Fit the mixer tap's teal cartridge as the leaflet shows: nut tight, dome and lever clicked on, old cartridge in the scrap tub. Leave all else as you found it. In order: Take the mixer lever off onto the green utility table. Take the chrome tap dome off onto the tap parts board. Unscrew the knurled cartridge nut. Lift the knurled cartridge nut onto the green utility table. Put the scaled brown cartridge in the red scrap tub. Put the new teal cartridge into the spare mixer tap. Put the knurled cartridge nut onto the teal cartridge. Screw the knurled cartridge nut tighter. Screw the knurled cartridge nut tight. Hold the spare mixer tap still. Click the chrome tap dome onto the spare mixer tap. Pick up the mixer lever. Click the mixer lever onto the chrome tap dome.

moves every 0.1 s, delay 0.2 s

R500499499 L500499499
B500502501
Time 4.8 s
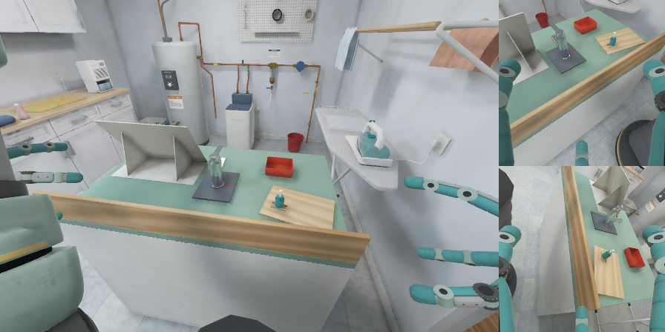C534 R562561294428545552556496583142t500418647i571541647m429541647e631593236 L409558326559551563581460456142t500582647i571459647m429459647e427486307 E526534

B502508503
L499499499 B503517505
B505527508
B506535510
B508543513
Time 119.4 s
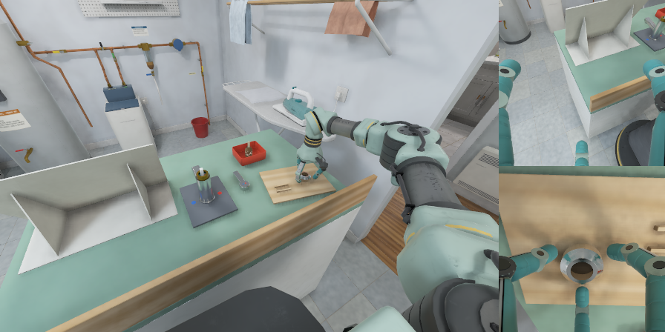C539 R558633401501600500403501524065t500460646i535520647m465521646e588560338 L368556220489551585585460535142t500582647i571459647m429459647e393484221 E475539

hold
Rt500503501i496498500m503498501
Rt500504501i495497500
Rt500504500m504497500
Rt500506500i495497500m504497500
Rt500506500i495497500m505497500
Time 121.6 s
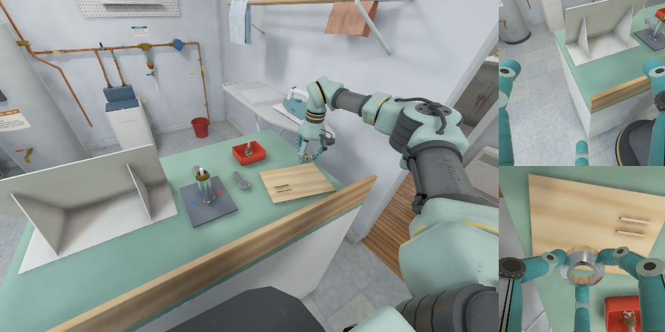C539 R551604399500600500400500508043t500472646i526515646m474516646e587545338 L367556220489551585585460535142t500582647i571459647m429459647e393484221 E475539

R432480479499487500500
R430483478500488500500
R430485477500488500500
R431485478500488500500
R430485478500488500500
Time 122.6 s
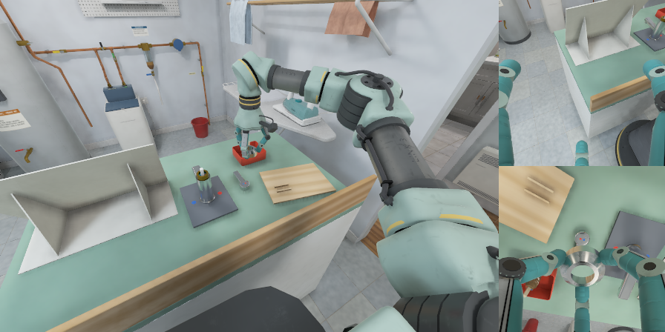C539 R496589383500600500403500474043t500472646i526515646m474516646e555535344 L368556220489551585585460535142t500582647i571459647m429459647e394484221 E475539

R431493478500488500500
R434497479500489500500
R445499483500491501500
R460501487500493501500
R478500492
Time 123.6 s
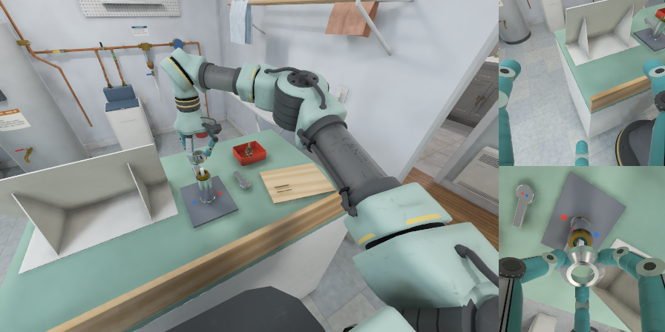C539 R462587373500600500410500456043t500472646i526515646m474516646e525534341 L368556220489551585585460535142t500582647i571459647m429459647e394484221 E475539

hold
hold
R503499500
hold
hold
hold
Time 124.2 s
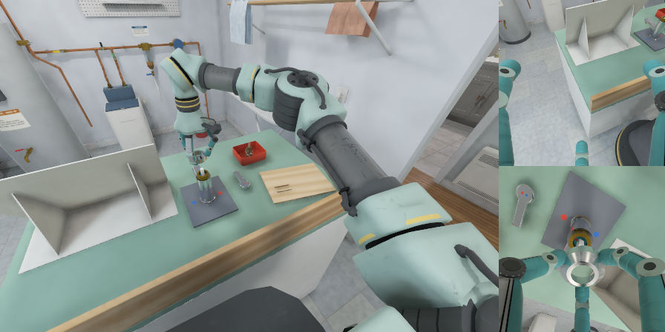C539 R462588373500600500410500456043t500472646i526515646m474516646e525534341 L368556220489551585585460535142t500582647i571459647m429459647e394484221 E475539

hold
R502504499
R503510499
R504521500
R504529500
R503533500
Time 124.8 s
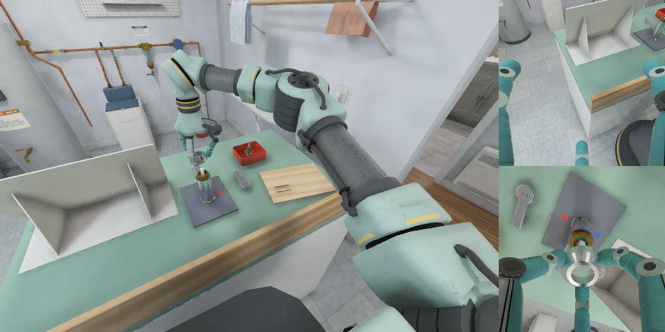C539 R462590373500600500410500456043t500472646i526515646m474516646e526535342 L368556220489551585585460535142t500582647i571459647m429459647e394484221 E475539

R502532499
R502526499
R502520499
R502514499
R502509499
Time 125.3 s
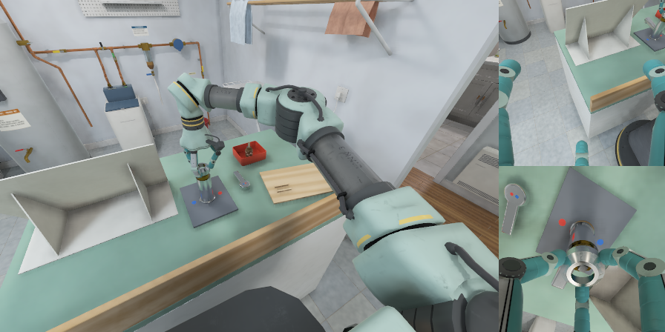C539 R463601373500600499410500456043t500472646i526515646m474516646e527542343 L368556220489551585585460535142t500582647i571459647m429459647e394484221 E475539

hold
hold
hold
hold
R502501499
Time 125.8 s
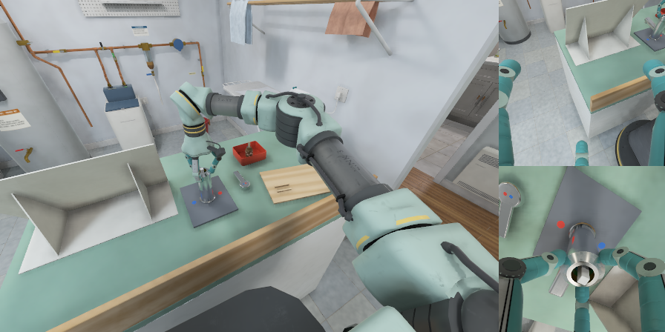C539 R463606373500600500410500456043t500472646i526515646m474516646e528545344 L368556220489551585585460535142t500582647i571459647m429459647e394484221 E475539

R502503499
R502505499
R502508499
R502510499
R502511499
hold
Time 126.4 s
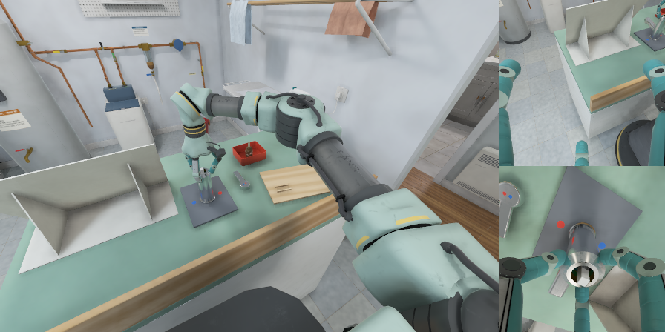C539 R463606374500600500410500456043t500472646i526515646m474516646e528545344 L368556220489551586585460535142t500582647i571459647m429459647e394484221 E475539

hold
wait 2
R502506499
R502502499
R502499499
R502496499
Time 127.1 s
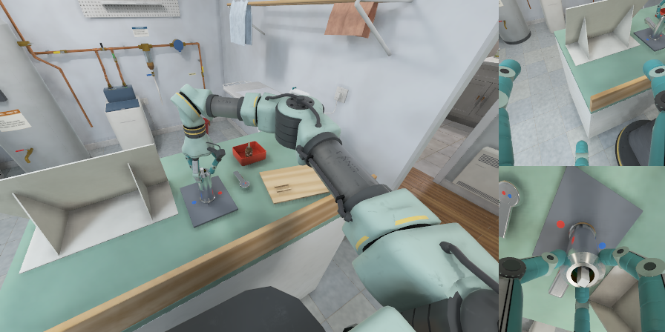C539 R463606374500600500410500456043t500472646i526515645m474516645e527546344 L368556220489551585585460535142t500582647i571459647m429459647e394484222 E475539

R502495499
hold
hold
Rt500520492i474485487m526485488
Rt500507498i491494497m509494497
Rt500499500i501500500m499500500
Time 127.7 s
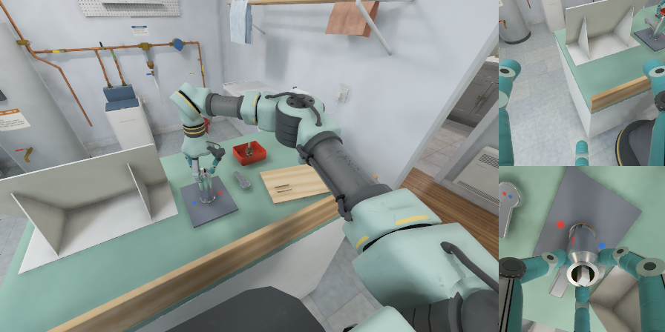C539 R463606373500600500410500456043t500472646i526515646m474516646e528545343 L368556220489551585585460535142t500582647i571459647m429459647e394484221 E475539

R502495499t500498500i502501500m499501500
R502491499500498500500t500497500i502501500m498501500
R502484499500495500500t500497499i503501499m497501499
R503472499501490500500t500495500i504502500m496502500
R507463501501486500500t500495500m497501500
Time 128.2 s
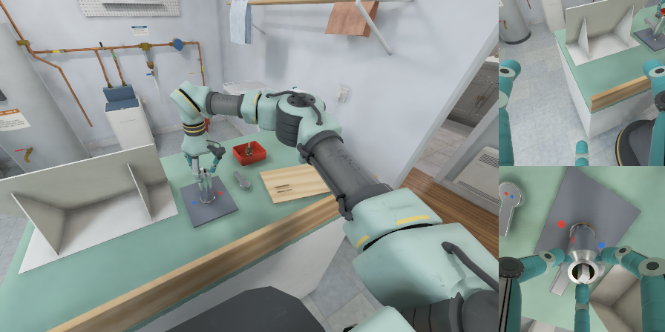C539 R463604373500600500411500455051t500468646i529517647m470518647e528544344 L368556220489551585585460535142t500582647i571459647m429459647e394484221 E475539

R518463507500483500500
R531471514500481500500i501500500
R546488521500480500500
R556504525500480500500
R560520527500481500500
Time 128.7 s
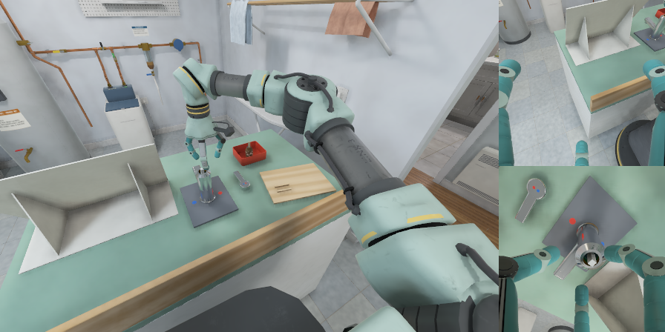C539 R471592378500600500424500435059t500463646i532519646m468519646e534535343 L368556220489551586585460535142t500582647i571459647m429459647e394484221 E475539

R558531526500482500500
R550542522500484499500
R540550518500487499500
R527556512500491499500
R517556507500494500500
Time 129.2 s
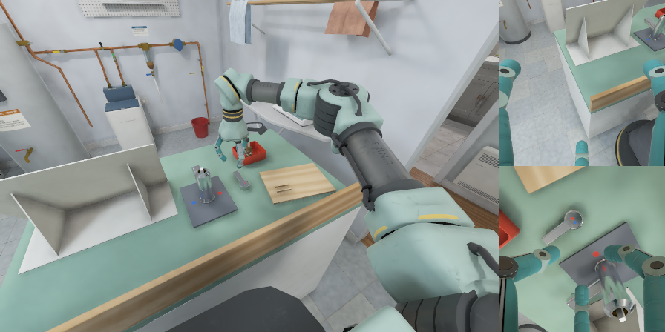C539 R491602387500600500441500419059t500463646i532519646m468519646e547540345 L368556220489551585585460535142t500582647i571459647m429459647e394484221 E475539

R509546503
R504533500
R502518499
R501508499
hold
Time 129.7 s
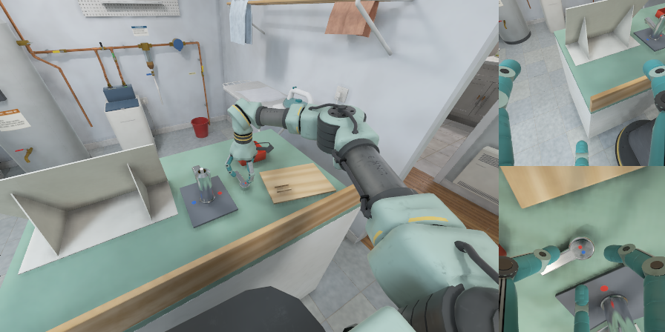C539 R496623390500600500447500415059t500463646i532519646m468519646e552553347 L368556220489551585585460535142t500582647i571459647m429459647e394484221 E475539

hold
hold
R501504499
R502510499
R502520499500499500500
R503526499
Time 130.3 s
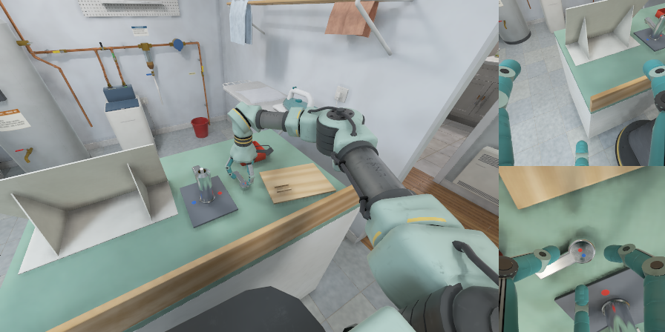C539 R496625390500600500447500415059t500463646i532519646m468519646e552554347 L368556220489551585585460535142t500582647i571459647m429459647e394484221 E475539

R502526499
R502521499
R501512499
hold
hold
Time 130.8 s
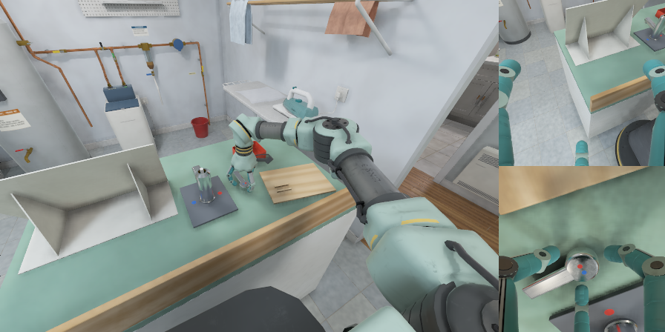C539 R497634390501600500448500415059t500463646i532519646m468519646e551559347 L368556220489551585585460535142t500582647i571459647m429459647e394484221 E475539

R501499499
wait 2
Rt500504500i496498500m504498500
hold
Ri496498500
Rt500503500i496498500m504498500
Rt500503500i496498500m504498500
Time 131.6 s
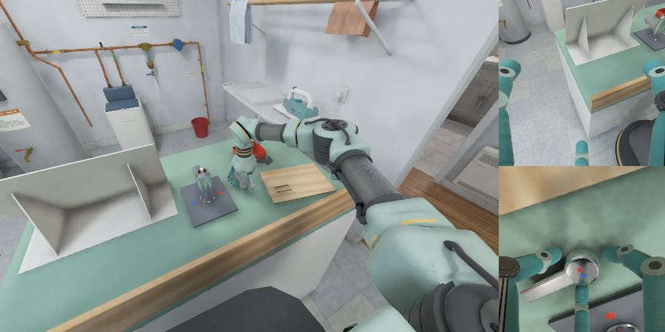C539 R497635390500600500448500415053t500466646i530517646m470517646e551560347 L368556220489551585585460535142t500582647i571459647m429459647e394484221 E475539

Rt500503500i496498500m504498500
Rt500503500i496498500m504498500
Rt500503500i496498500m504498500
Rt500503501i496498500m504498500
Rt500503501i501500500m499500500
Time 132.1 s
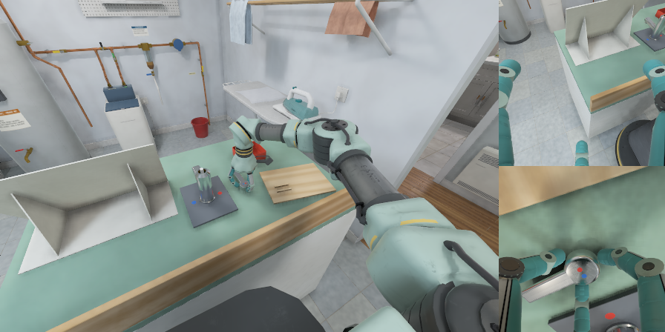C539 R497635390500600500448500415042t500470646i525514646m475515646e551560347 L368556220489551585585460535142t500582647i571459647m429459647e394484221 E475539

Rt500501501
Rt500509496i486492494m514492494
Rt500519491i474485486m526485486
Rt500526486i466481478m534480478
R501496499
R501490499i468482479
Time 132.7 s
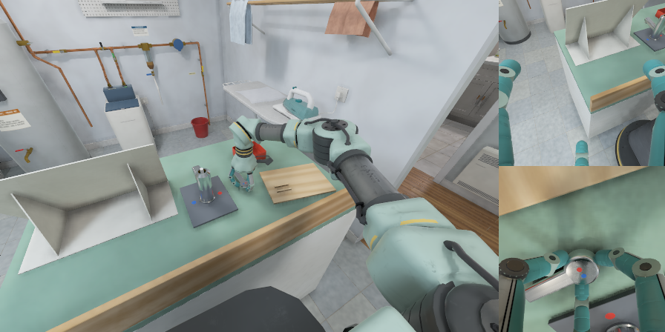C539 R497635390500600500448500415036t500474646i522512646m477513646e551560347 L368556220489551585585460535142t500582647i571459647m429459647e394484221 E475539

R501477499
R501461499
R501445499
R500433498
R497428496
